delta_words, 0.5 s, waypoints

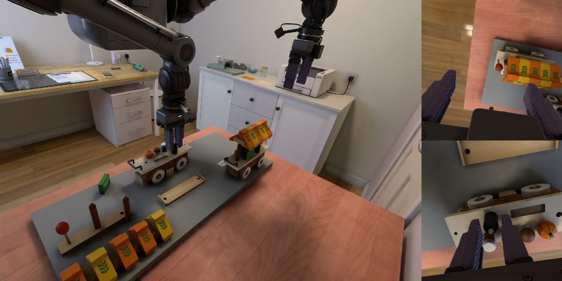R -84 364 576, 0 100 0, -68 0 -74, 27. L 286 155 673, 0 100 0, -67 0 -74, 94. Base. Camera 486, 5 51 86, 100 -9 0

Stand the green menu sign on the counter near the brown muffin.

R left 59 up 29 near 37 cw 14 L right 0 B500500500
